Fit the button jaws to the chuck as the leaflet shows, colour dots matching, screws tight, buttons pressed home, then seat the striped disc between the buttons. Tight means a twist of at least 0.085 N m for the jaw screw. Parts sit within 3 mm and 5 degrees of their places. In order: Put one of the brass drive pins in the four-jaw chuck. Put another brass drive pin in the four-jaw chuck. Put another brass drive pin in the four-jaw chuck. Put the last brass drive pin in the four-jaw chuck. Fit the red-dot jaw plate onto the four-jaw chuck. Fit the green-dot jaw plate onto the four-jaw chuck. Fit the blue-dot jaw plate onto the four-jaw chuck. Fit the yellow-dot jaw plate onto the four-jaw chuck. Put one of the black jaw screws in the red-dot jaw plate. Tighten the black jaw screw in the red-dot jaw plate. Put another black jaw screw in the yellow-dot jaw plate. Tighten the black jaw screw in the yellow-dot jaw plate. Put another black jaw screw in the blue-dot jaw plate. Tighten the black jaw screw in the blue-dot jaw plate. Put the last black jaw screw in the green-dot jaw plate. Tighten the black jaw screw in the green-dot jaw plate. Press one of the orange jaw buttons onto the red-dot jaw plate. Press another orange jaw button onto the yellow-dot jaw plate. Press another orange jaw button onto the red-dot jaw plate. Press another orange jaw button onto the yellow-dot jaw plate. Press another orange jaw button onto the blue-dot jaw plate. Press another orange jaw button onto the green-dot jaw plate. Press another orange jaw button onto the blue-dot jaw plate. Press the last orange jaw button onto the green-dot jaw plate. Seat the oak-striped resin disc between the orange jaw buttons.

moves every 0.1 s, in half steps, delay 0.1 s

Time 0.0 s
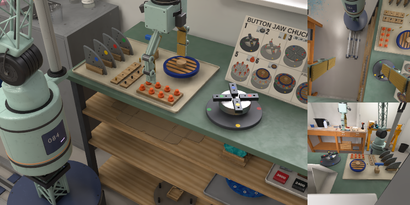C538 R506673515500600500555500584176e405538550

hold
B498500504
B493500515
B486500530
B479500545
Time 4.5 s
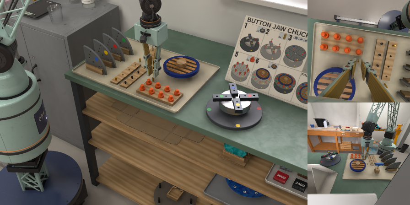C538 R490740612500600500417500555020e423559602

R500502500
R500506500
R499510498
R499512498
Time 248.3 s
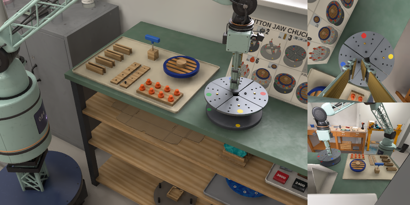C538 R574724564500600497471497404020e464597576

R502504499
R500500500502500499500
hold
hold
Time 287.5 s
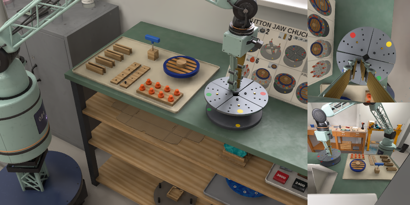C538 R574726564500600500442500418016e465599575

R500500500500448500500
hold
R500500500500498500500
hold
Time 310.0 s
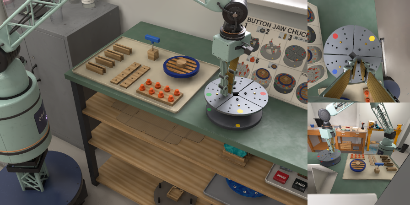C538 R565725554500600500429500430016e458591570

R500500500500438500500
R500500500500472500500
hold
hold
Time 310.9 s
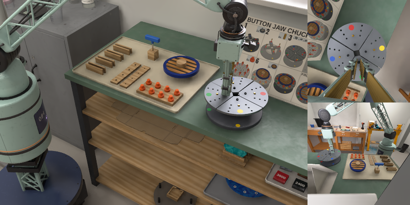C538 R565725554500600500465500406009e458591570

hold
R500500500500502500500
R500500500500526500500
R500500500500558500500
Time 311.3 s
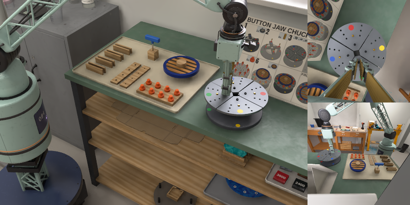C538 R565725554500600500463500407008e458591570

R500500500500580500500
R502498499500586500500
R502498499500588500500
R502498499500586500500
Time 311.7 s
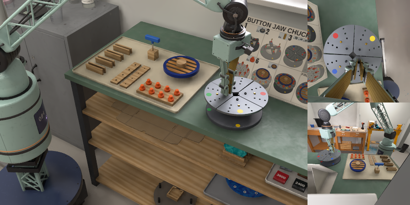C538 R565725555500600500419500441008e459591570

R500498500500586500500
R500498500500588500500
R499498498500588500500
R499498498500586500500
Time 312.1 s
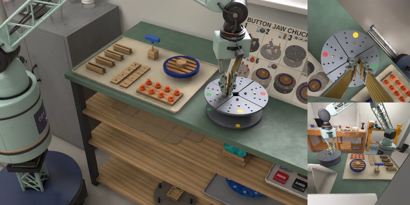C538 R565725555500600500400500500008e458591570

R499498498500586500500
R500498500500586500500
R500498500500586500500
R500500500500588500500
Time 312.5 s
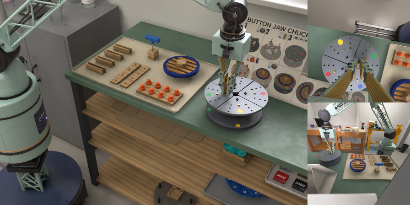C538 R565725554500600500418500558008e458591569

R499500498500588500500
R499500498501586502500
R499500498501586502500
R500500500500586500500
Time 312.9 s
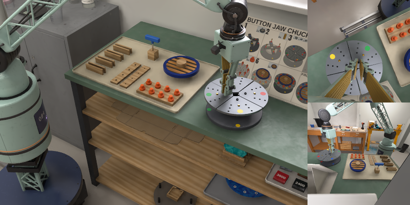C538 R565725554500600501468499595008e458591569

R500500500500586500500
R500500500500586500500
R500500500501586502500
R500500500500586500500
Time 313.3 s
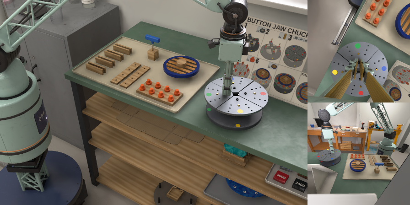C538 R565725554500600500529500596008e458591569

R500500500500586500500
R500500500500588500500
R500500500500588500500
R500500500500586500500
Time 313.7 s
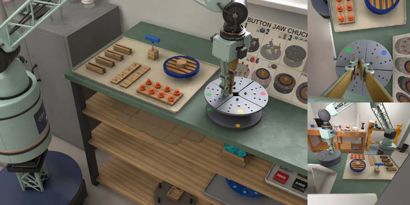C538 R565725554500600500580500560008e458591569

R500500500500586500500
R500500500500588500500
R500500500500588500500
R500500500502586499500
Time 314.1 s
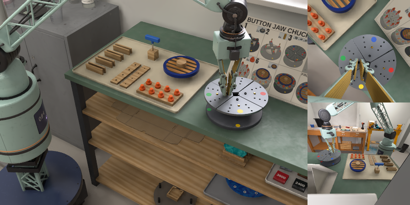C538 R565725554500600500600500502008e458591570

R500500500502586499500
R500500500500586500500
R501500502501586502500
R501500502500588500500
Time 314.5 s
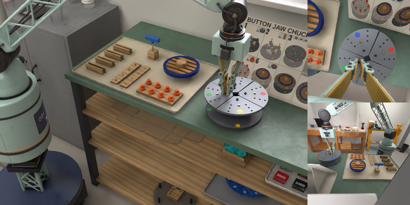C538 R565725554500600500583500444008e458591569

R500500500502588499500
R500500500500588500500
R502500499500586500500
R500500500500576500500
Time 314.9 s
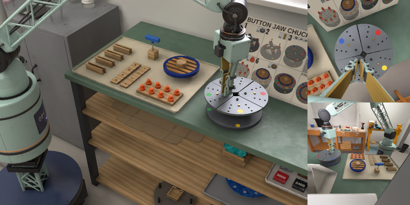C538 R565725554500600500533500406008e458591569

R502500499500544500500
R502500499500516500500
hold
hold
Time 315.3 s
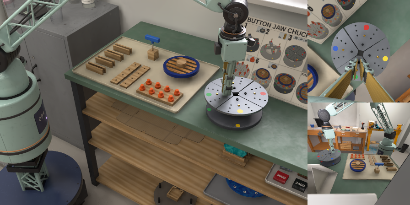C538 R565725554499600500506500400008e459592570

R502500499499498498510
R502500499499498498507
hold
hold
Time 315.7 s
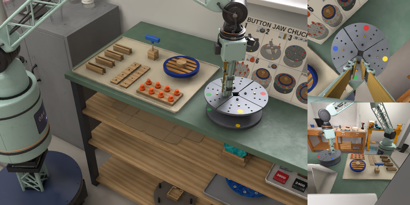C538 R565725554500600500506500400019e458591570

R498500501500490500500
R498500501500458500500
R500500500500428500500
R500500500500414500500
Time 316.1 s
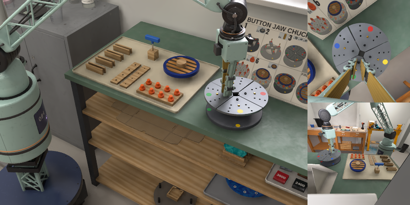C538 R565725554500600500525500403016e458591570

R500500500500412500500
R500500500500414500500
R500500500500416500500
R500500500500416500500
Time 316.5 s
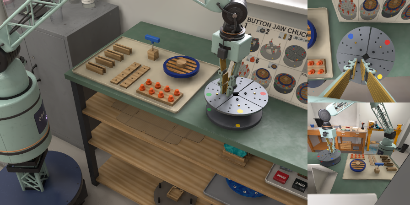C538 R565725554500600500577500436016e458591570

R500500500500416500500
R500500500500416500500
R500500500500416500500
R500500500500416500500
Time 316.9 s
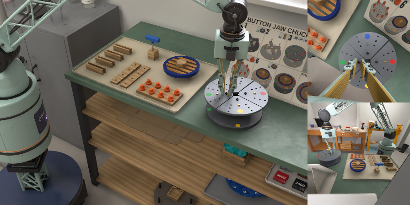C538 R565725554500600501600500491016e458591569

R500500500500418500500
R500500500500418500500
R500500500500414500500
R500500500500414500500
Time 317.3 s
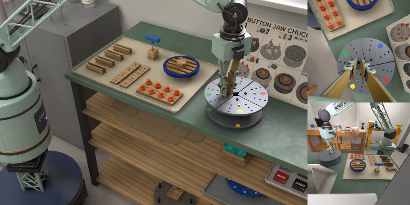C538 R565725554500600501587500549016e458591569

R500500500499412498500
R500500500499414498500
R500498500500414500500
R500500500498412501500
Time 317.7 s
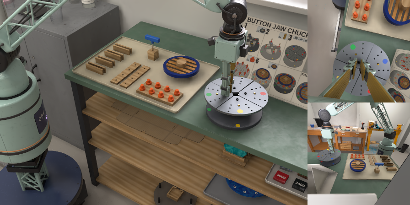C538 R565725554501600501542499591016e458591569

R500500500500412500500
R500500500500414500500
R501500497500414500500
R500500500500412500500
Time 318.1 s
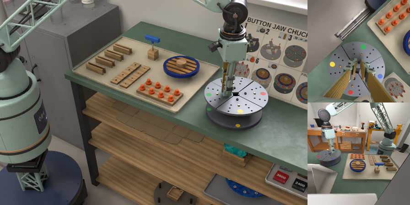C538 R565725554500600501481499598016e458591569

R500500500500414500500
R500500500500414500500
R500500500499414498500
R500500500499412498500
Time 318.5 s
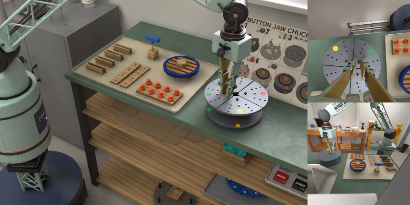C538 R565725554500600500427499568016e459592569

R501500502500412500500
R500500500500412500500
R500500500500414500500
R500500500500414500500
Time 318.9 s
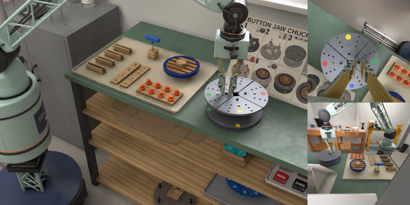C538 R565725554500600500401500512016e459591569

R500500500500414500500
R500500500500414500500
R500498500500414500500
R500502500500414500500
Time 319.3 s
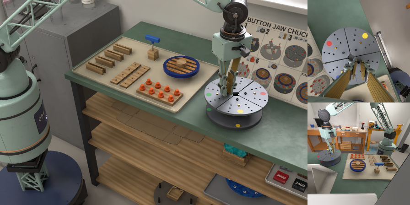C538 R565725554500600500413500452016e459591569

R500500500500414500500
R500500500499414498500
R500500500499428498500
R500500500500462500500
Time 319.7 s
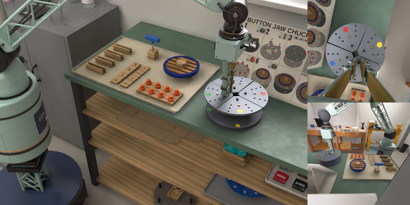C538 R565725554500600500456500410016e459591570

hold
R500500500500500500500
hold
hold
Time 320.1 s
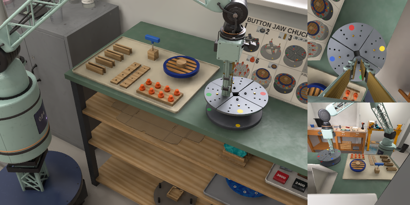C538 R565725554500600500466500406016e459591570

R500500500500500500484
hold
R500500500
hold
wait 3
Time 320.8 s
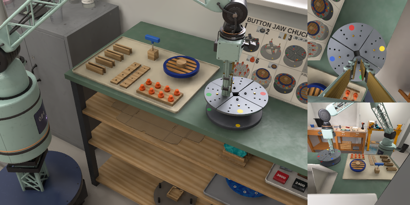C538 R565725554500600500466500406010e458591570

hold
hold
hold
R500500500500516500500
R500500500500548500500
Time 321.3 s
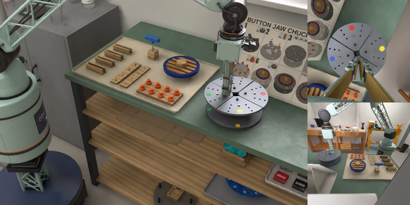C538 R565725554500600500466500406008e458591570

R500500500500576500500
R498500501500586500500
R498498501500588500500
R498498501500588500500
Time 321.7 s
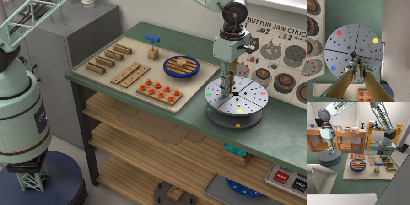C538 R565725554500600500428500430007e458591570

R498498501501588502500
R498498501503586501500
R498498501502586499500
R498498501500586500500
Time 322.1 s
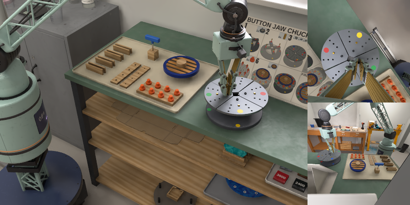C538 R565725554500600500401500486007e458591569

R500500500501586502500
R500500500501586502500
R498500501500588500500
R498500501500588500500
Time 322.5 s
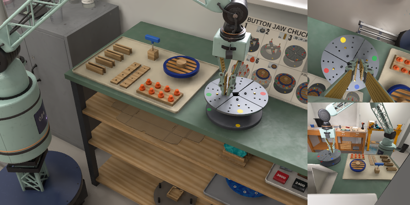C538 R565725554500600501411500546007e459591569

R500500500500586500500
R500500500503586501500
R500500500500586500500
R500500500500586500500
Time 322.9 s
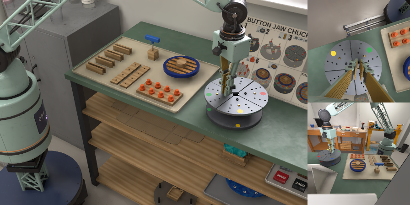C538 R565725554500600500456500590007e458591570

R500500500500586500500
R500500500502584499500
R500500500502584499500
R500500500500584500500
